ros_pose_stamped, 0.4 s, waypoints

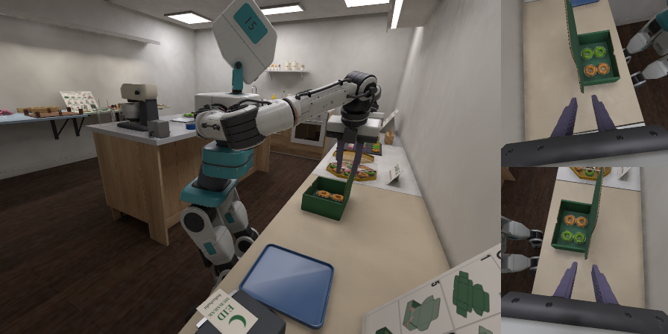R 507 -238 1056, 10 36 -93, 96 -27 0, 35. L 616 136 1035, -10 -36 -93, -96 27 0, 35. Base. Camera 374 -955 1290, -22 91 -34, 97 25 4
right_pose: {position: {x: 0.5073, y: -0.2376, z: 1.0564}, orientation: {x: -0.783, y: -0.591, z: -0.153, w: 0.114}}
right_gripper: {position: 0.0345}
left_pose: {position: {x: 0.6159, y: 0.1365, z: 1.0348}, orientation: {x: 0.591, y: -0.783, z: 0.116, w: 0.153}}
left_gripper: {position: 0.0350}
base: {forward: 0.0000, left: 0.0000, turn_left: 0.000}

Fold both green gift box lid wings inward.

right_pose: {position: {x: 0.5166, y: -0.2081, z: 0.9768}, orientation: {x: -0.784, y: -0.590, z: -0.153, w: 0.113}}
left_pose: {position: {x: 0.6081, y: 0.1122, z: 0.9741}, orientation: {x: 0.591, y: -0.783, z: 0.115, w: 0.153}}
